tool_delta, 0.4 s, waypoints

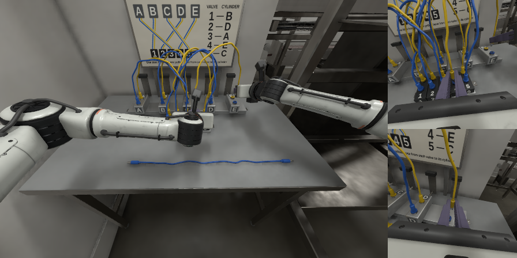R 218 295 598, -10 43 90, 99 1 11, 13. L 5 327 460, 6 42 90, 100 0 -6, 13. Base. Head 0 43. Camera 437, 0 68 73, 100 0 0

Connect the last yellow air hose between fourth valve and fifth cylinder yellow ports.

R510500527499500500495 L518501548500500500495 B500500500
